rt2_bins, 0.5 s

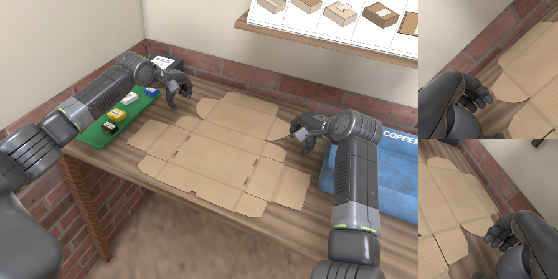R 762 -201 79, 18 12 -98, 83 52 22, 46, tips 15 17 124, 21 77 125, 4 78 125, -12 78 122, -28 80 109. L 802 172 80, 21 -6 -98, -94 25 -22, 46, tips 15 -17 124, 21 -77 125, 4 -78 125, -12 -78 122, -27 -80 109. Base. Camera 124 -168 614, 69 24 -68, 37 -93 4

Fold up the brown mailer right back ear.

0 143 136 124 130 126 134 133 128 128 128 128 128 128 128 128 128 128 128 128 128 128 128 138 135 123 128 127 126 133 128 128 128 128 128 128 128 128 128 128 128 128 128 128 128 128 128 128
